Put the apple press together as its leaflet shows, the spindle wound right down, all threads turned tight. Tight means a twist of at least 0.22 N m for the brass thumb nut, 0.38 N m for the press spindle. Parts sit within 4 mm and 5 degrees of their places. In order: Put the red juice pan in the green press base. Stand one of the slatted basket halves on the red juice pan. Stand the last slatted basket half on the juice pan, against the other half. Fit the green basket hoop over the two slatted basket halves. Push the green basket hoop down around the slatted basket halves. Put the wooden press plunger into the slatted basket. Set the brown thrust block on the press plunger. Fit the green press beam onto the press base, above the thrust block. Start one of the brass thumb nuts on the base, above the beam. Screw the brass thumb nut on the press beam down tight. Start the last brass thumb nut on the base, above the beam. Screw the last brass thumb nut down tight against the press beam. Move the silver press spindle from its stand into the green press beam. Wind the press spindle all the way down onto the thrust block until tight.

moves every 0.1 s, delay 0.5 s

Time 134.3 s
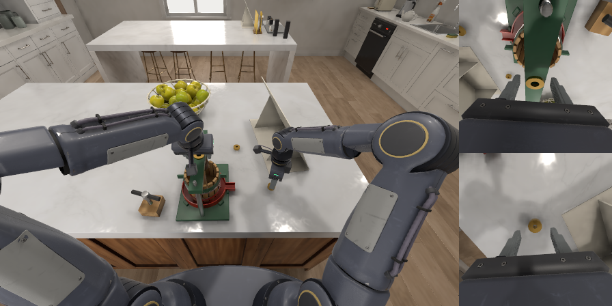C548 R546662353500600500530500595059e577556298 L475617349499592540400500497060e428540268 E500547

hold
R500499499500500500460
R500499499500500500460 L500499499
R500499499500500500460
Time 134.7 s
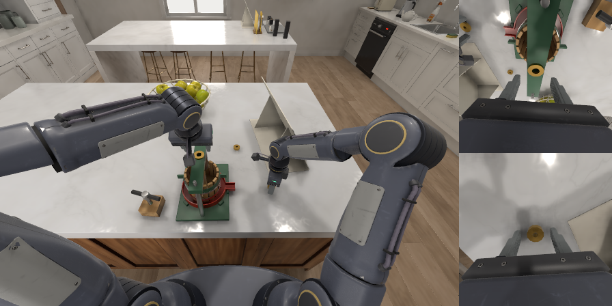C548 R546672352500600500529500596059e576560303 L476610349499592540400500497060e427540266 E500547

hold
R500499499500500500460
R500499499500500500464
hold
hold
